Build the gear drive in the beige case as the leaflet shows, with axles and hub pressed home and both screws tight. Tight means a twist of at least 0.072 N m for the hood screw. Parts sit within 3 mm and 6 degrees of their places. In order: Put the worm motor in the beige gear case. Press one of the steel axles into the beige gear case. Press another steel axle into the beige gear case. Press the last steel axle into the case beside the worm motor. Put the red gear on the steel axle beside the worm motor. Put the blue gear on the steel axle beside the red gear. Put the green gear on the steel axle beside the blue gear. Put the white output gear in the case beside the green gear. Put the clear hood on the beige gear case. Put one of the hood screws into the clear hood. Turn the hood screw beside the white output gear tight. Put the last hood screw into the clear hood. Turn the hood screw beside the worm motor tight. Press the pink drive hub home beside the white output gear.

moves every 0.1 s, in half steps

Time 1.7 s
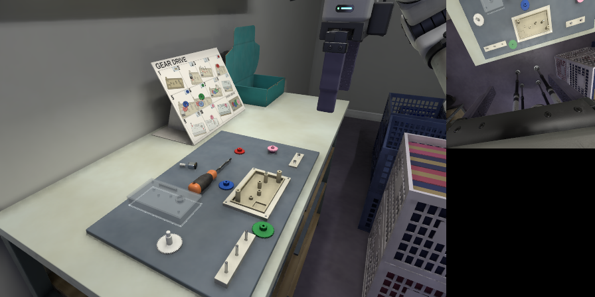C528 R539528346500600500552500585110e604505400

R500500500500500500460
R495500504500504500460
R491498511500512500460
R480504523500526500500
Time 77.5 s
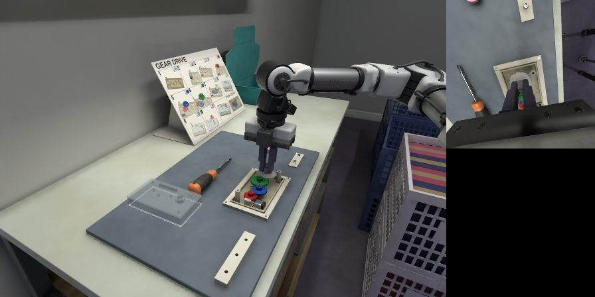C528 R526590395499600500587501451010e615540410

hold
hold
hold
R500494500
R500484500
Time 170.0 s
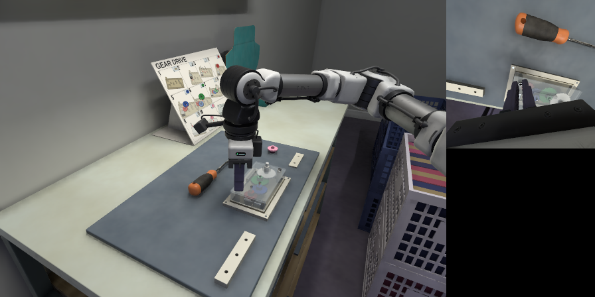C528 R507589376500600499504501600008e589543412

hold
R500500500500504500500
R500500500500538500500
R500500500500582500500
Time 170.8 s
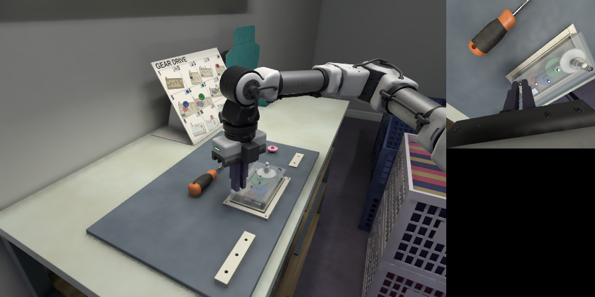C528 R507589376500600500587500549008e590539412

R501500503501614498500
R502500504501614498500
R502500504501614498500
R503500502501614498500
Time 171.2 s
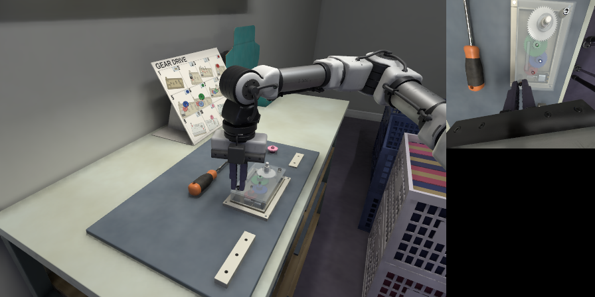C528 R507589376500600499598500478008e590534411

R503502502501614498500
R503502502499614497500
R503500502499614497500
R506500502501614496500
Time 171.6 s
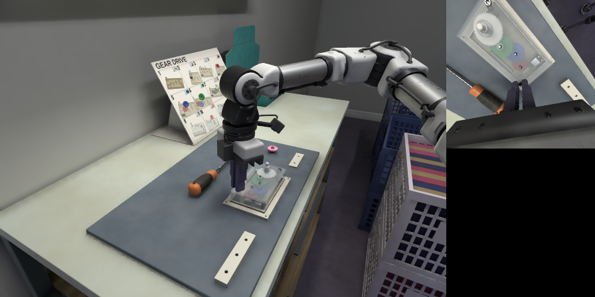C528 R506589376499600499540499408008e591528410

R506502502501614496500
R503502502501614496500
R504502501499614497500
R504502501501614498500e503482495
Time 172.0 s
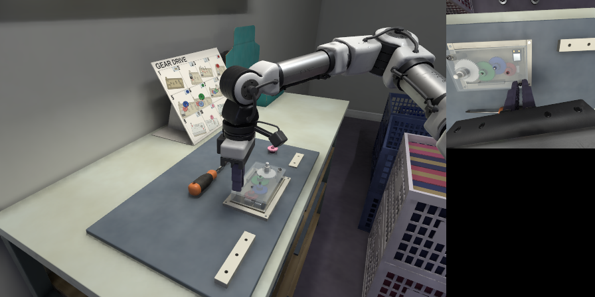C528 R507589376499600499458499409008e591521408

R504502501501614498500e503504502
R504502501501614496500
R503502499499614497500e497504501
R503500499499614497500e501508503
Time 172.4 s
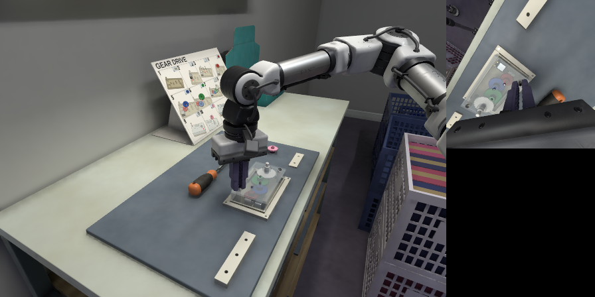C528 R507589376499600500404499470008e591520408

R503500499499614497500
R503500499499614497500e499504502
R501500498499614497500
R501502498498610499500e501486496
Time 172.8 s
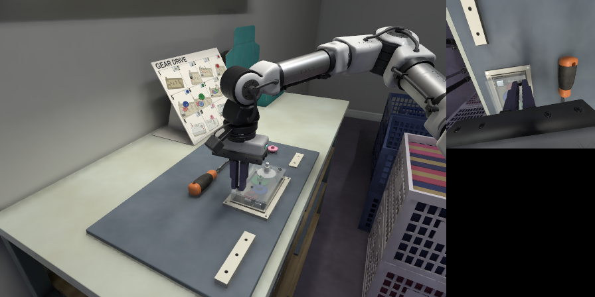C528 R507589376500600499414500551008e591520408

R501502498500576500500
R501500498500532500500
hold
hold
R498500499500500500510
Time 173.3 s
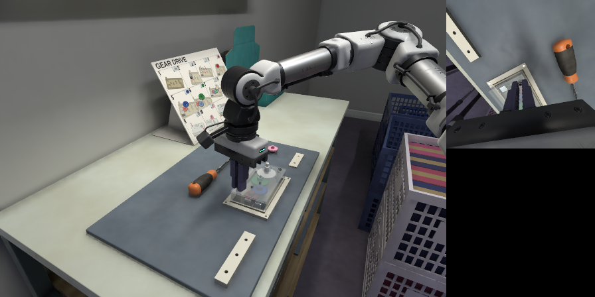C528 R507589376499600500429500570008e592518407

R500500500500500500506
hold
R500500500
R498500499500482500500
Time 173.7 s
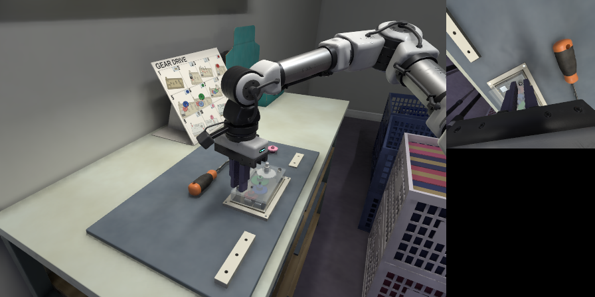C528 R507589376499600500428500569014e592518407

R500500500500440500500
R500500500500404500500
R500500500500388500500e499538512
R499500502502386501500
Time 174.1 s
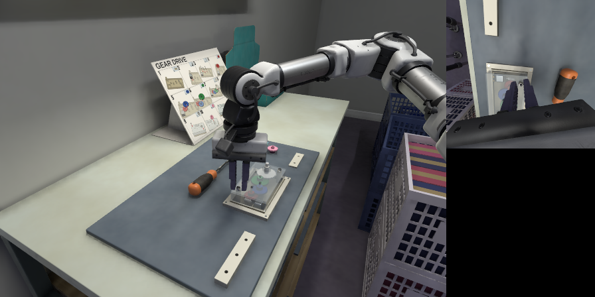C528 R507589376500600499400500507014e591523409

R499500502502386501500
R500500500502386501500
R500500500500386500500
R500500500500386500500
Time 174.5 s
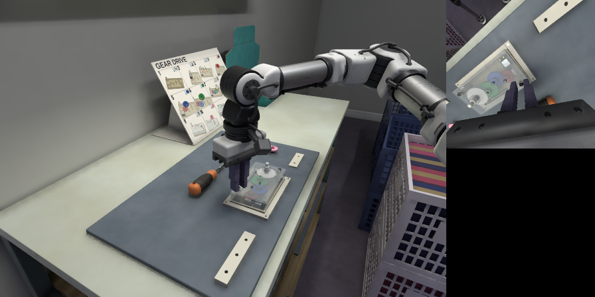C528 R507589376500600500428500431014e591529410

R500500500501388503500
R500500500501388503500e497532505
R500500500502386501500
R500502500502386501500
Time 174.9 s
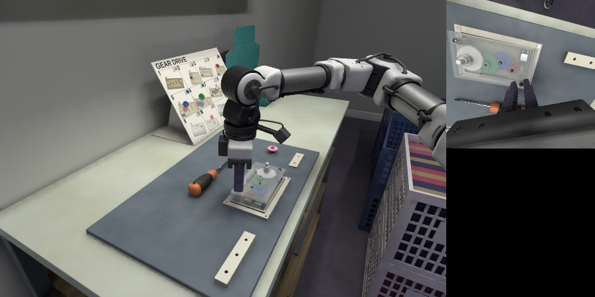C528 R507589376499600500503500400014e591535412

R500502500500386500500
R500500500500386500500
R500498500502386501500
R500500500502386501500
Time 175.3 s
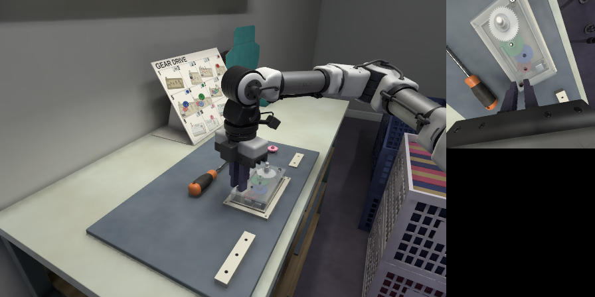C528 R507589376499600500576501436014e590539412

R500500500500388500500e496526502
R499500502500388500500
R499500502502386501500
R500500500502386501500
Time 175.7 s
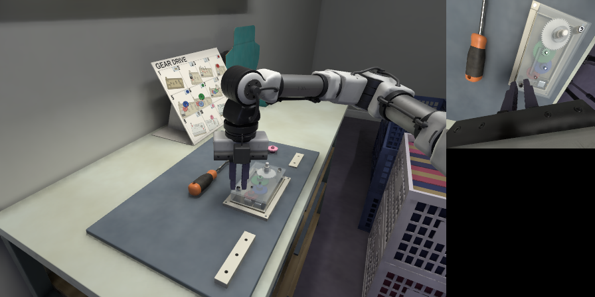C528 R507589376499600500599501513014e590544412

R501500498500386500500
R500500500500386500500e504488501
R500500500502386501500
R502500501502386501500
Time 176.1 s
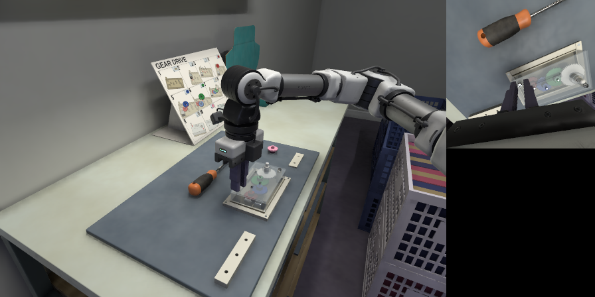C528 R507589376499600500556501583014e590543412

R500500500500386500500
R500500500501404498500
R500500500503448499500
R500500500502484501500
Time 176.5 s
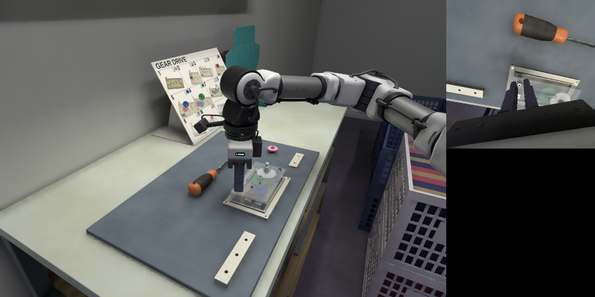C528 R507589376500600500505500600014e589545412

hold
hold
R500500500500500500486
hold
hold
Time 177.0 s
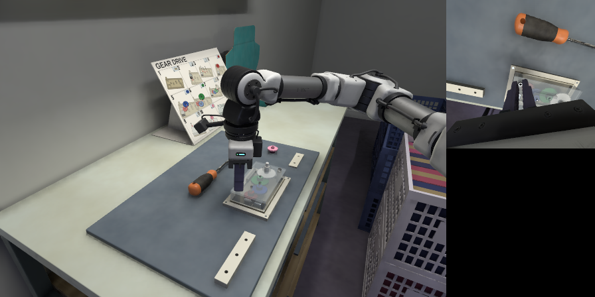C528 R507589376499600500504500600009e589546412

hold
hold
hold
R499500502500518500500
R499500502498560499500
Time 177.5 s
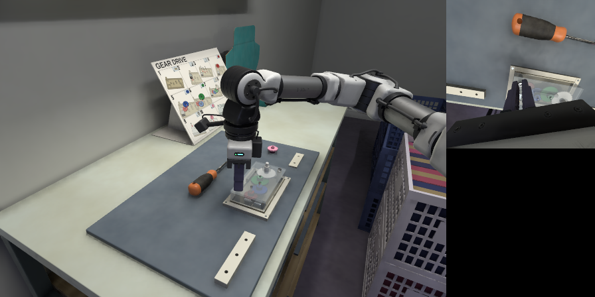C528 R507589376499600500515500599007e589545412

R499500502498598499500
R501500503500612500500
R501500503500614500500
R501500503500616500500
